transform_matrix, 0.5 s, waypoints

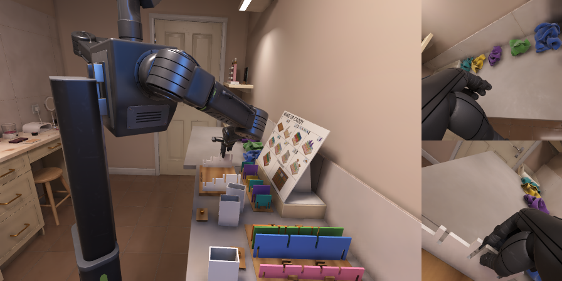R 545 122 87, 3 13 -99, 62 78 12, 0, tips 13 33 104, 21 44 106, 6 45 105, -9 36 47, -18 35 43. L 387 417 417, 0 0 -100, -100 0 0, 81, tips 13 10 103, 18 -89 104, 3 -89 105, -11 -90 102, -24 -88 86. Base. Camera -157 -643 497, 60 75 -30, 79 -61 4
right matrix: -0.784 0.621 0.028 0.545 0.619 0.776 0.126 0.122 0.056 0.116 -0.992 0.087; gripper: 0.000; thumb: 0.013 0.033 0.104; index: 0.021 0.044 0.106; middle: 0.006 0.045 0.105; ring: -0.009 0.036 0.047; little: -0.018 0.035 0.043
left matrix: 0.001 -1.000 -0.001 0.387 -1.000 -0.001 -0.002 0.417 0.002 0.001 -1.000 0.417; gripper: 0.081; thumb: 0.013 0.010 0.103; index: 0.018 -0.089 0.104; middle: 0.003 -0.089 0.105; ring: -0.011 -0.090 0.102; little: -0.024 -0.088 0.086
base: 0.000 0.000 0.000

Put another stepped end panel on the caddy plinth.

right matrix: -0.784 0.621 0.028 0.546 0.619 0.776 0.125 0.121 0.056 0.115 -0.992 0.085; gripper: 0.005; thumb: 0.013 0.030 0.104; index: 0.020 0.046 0.106; middle: 0.006 0.047 0.105; ring: -0.008 0.035 0.047
left matrix: 0.001 -1.000 -0.001 0.388 -1.000 -0.001 -0.001 0.417 0.001 0.001 -1.000 0.417
